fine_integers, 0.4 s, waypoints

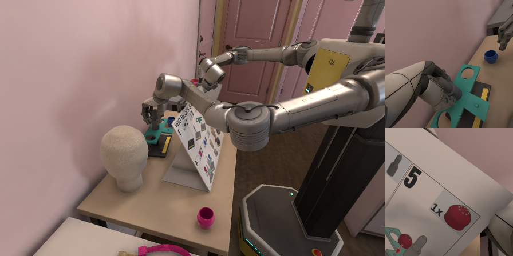R 639 -143 120, 0 9 -100, 100 2 0, 104, tips 8 -19 128, 25 122 129, 6 122 130, -11 123 126. L 790 48 141, 1 -1 -100, -82 57 -1, 26, tips 16 -32 133, 25 -77 135, 6 -72 135, -11 -70 131. Base. Camera 556 786 558, 7 -86 -50, -99 -11 5
63905,-14309,11956,-21509,-21962,-1035,10370,774,-1940,12758,2544,12226,12940,623,12219,13012,-1084,12251,12628,79010,4764,14131,-14560,27772,-163,2590,1564,-3234,13323,2515,-7656,13535,613,-7232,13455,-1115,-6987,13143,0,0,0

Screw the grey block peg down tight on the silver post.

63905,-14328,11948,-21501,-21953,-1046,10370,753,-1922,12761,2540,12224,12942,618,12216,13011,-1075,12166,12697,78907,4753,13609,-8994,30111,-69,1066,1839,-6996,11550,2242,-4536,12435,612,-5832,12962,-1115,-6787,13143,-3,-2,-7
